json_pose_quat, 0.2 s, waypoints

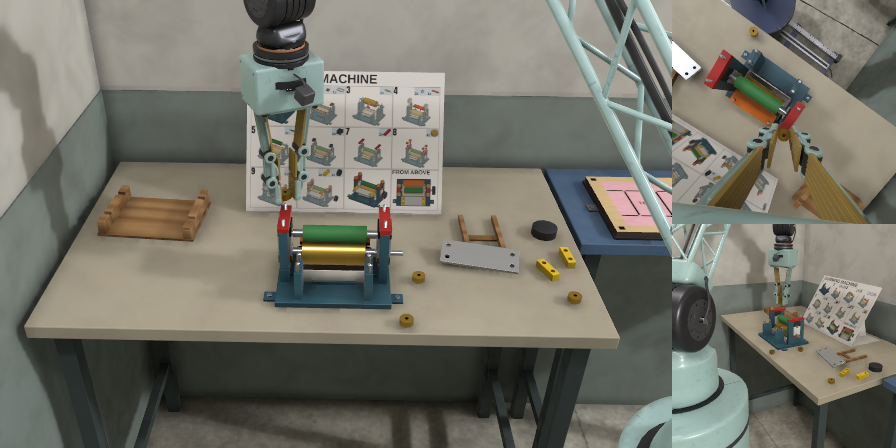R 576 -574 996, 0 0 -100, 90 44 1, 23. Base. Camera 468 509 1627, 1 -84 -55, -100 -2 1
{"arm": {"position": [0.576, -0.574, 0.996], "rotation": [0.002, 0.527, 0.850, 0.002], "gripper": 0.023}, "base": [0.000, 0.000, 0.000]}

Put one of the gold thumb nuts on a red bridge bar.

{"arm": {"position": [0.576, -0.574, 0.992], "gripper": 0.015}}
